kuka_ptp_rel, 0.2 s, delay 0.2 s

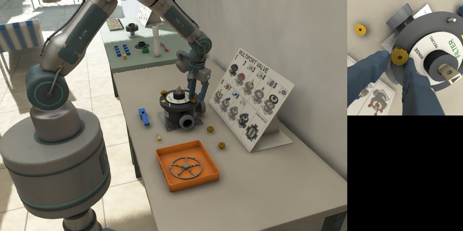R joints -16 39 98 11 47 -33, 556 184 128, -10 11 -99, -65 74 15, 29. Torso joints 259. Base. Camera 311 -936 749, 12 84 -53, 98 -17 -5

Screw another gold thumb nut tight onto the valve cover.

PTP_REL {A1 1.74, A2 -1.31, A3 2.68, A4 0.08, A5 -1.12, A6 -1.97}
